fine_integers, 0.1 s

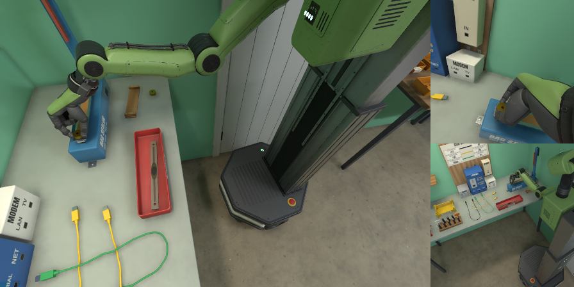R 734 -86 925, 8 29 -95, 97 -26 0, 8, tips 15 31 124, 15 64 125, 7 44 66, -10 41 58. Base. Camera 506 366 1419, -22 -50 -84, -94 35 4
73399,-8605,92534,-23266,-17867,-3562,802,1515,3100,12382,1520,6392,12529,683,4413,6552,-985,4111,5752,0,0,0

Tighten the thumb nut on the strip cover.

73312,-8904,92521,-23251,-18015,-3408,0,1715,4200,12082,1720,5192,12129,679,4413,6392,-983,4136,5673,-2,0,-1
